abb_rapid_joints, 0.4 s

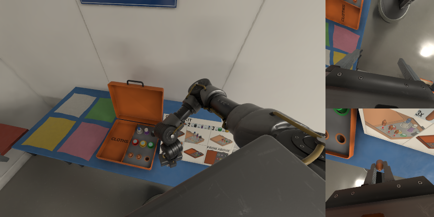R joints 68 20 -118 122 -70 -35 18, 298 -162 102, 0 0 -100, -13 -99 0, 21. L joints 148 51 -131 139 -70 27 -130, 360 340 475, 0 0 -100, -87 50 0, 110. Torso joints 918. Base. Head -26 49. Camera 120 -34 811, 59 -29 -75, -43 -90 0
T_ROB_R: MoveAbsJ [68.4,20.2,-117.6,122.0,-69.9,-35.3,18.1], vmax, fine, tool0;
T_ROB_R: g_MoveTo 20.7;
T_ROB_L: MoveAbsJ [147.6,50.9,-130.8,138.9,-69.6,27.3,-129.7], vmax, fine, tool0;
T_ROB_L: g_MoveTo 110.0;
Set_torso [917.9];
Set_base [0.0,0.0,0.0];
Set_head [-25.8,48.8];

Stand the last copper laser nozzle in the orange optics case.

T_ROB_R: MoveAbsJ [71.1,12.8,-113.8,108.5,-68.6,-26.1,12.2], vmax, fine, tool0;
T_ROB_R: g_MoveTo 14.8;
T_ROB_L: MoveAbsJ [147.6,50.9,-130.8,138.9,-69.6,27.4,-129.6], vmax, fine, tool0;
